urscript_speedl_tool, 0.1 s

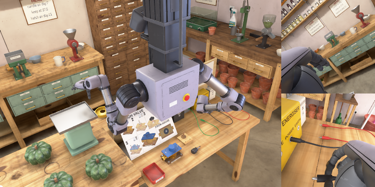R 416 1226 1535, -25 93 29, 93 14 35, 0, tips 14 35 108, 22 55 109, 5 44 63, -12 42 56, -27 39 51. L -453 845 1350, -25 93 25, 68 36 -64, 96, tips 15 12 123, 26 -105 124, 5 -106 125, -16 -106 122, -40 -102 103. Base. Camera 2066, -4 55 83, 100 8 0

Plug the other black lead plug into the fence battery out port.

speedl(in_tool([-0.024, -0.177, -0.056, 0.09, -0.16, 0.31]), a=5) # right
rq_move(255) # right
set_thumb([0.005, 0.025, -0.020]) # right
set_index([0.000, -0.020, -0.020]) # right
set_middle([0.000, 0.000, 0.000]) # right
set_ring([0.000, 0.000, 0.000]) # right
set_little([0.000, 0.000, 0.000]) # right
speedl(in_tool([0.000, 0.000, 0.000, 0.00, 0.00, 0.00]), a=5) # left
rq_move(0) # left
set_thumb([0.000, 0.000, 0.000]) # left
set_index([0.000, 0.000, 0.000]) # left
set_middle([0.000, 0.000, 0.000]) # left
set_ring([0.000, 0.000, 0.000]) # left
set_little([0.000, 0.000, 0.000]) # left
set_base([0.000, 0.000, 0.00])
